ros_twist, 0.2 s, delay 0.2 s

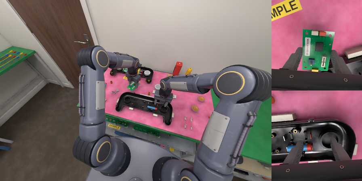R 453 -42 69, 0 0 -100, 1 -100 0, 61. L 564 198 76, 0 0 -100, -40 -91 0, 63. Base. Camera 45 22 716, 58 17 -80, 29 -96 0

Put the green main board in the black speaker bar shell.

right_twist: {linear: {x: 0.112, y: -0.207, z: -0.003}, angular: {x: 0.00, y: 0.00, z: 0.00}}
right_gripper: {position: 0.061}
left_twist: {linear: {x: -0.045, y: -0.028, z: -0.001}, angular: {x: 0.04, y: 0.01, z: 0.73}}
left_gripper: {position: 0.059}
cmd_vel: {linear: {x: 0.000, y: 0.000}, angular: {z: 0.00}}
